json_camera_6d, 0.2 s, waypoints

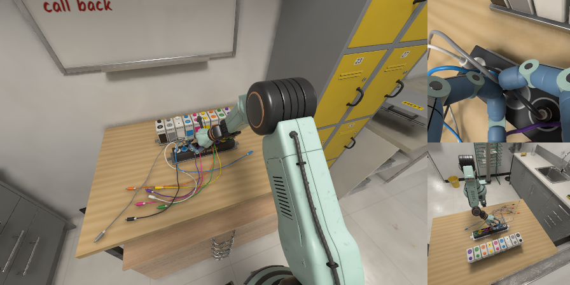R -125 7 803, -77 27 58, 64 28 72, 4, tips 0 -5 134, 16 0 132, -9 3 131. Base. Camera 647, 0 -72 -70
{"arm": {"position": [-0.125, 0.007, 0.803], "rotation": [-0.033, -0.920, 0.390, 0.638, 0.281, 0.717], "gripper": 0.004, "thumb": [0.000, -0.005, 0.134], "index": [0.016, 0.000, 0.132], "middle": [-0.009, 0.003, 0.131]}, "base": [0.000, 0.000, 0.000]}

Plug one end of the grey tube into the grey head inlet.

{"arm": {"position": [-0.122, 0.020, 0.817], "rotation": [-0.033, -0.916, 0.399, 0.645, 0.285, 0.709], "gripper": 0.014, "thumb": [0.000, 0.016, 0.115], "index": [-0.013, -0.007, 0.109], "middle": [0.013, -0.007, 0.110]}, "base": [0.000, 0.000, 0.000]}
